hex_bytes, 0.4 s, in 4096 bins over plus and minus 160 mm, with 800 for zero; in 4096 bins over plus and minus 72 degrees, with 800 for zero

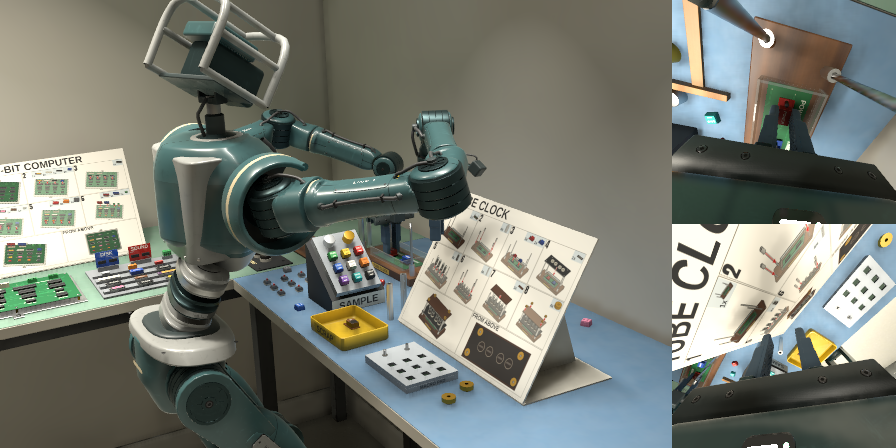R 172 504 1616, 0 100 0, -27 0 -96, 32. L 102 668 2024, 0 100 1, 88 -1 47, 16. Base. Camera 1512, -2 28 96, 100 5 0

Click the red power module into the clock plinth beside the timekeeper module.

800800800800800800B637F7800820800800800EE1800800800
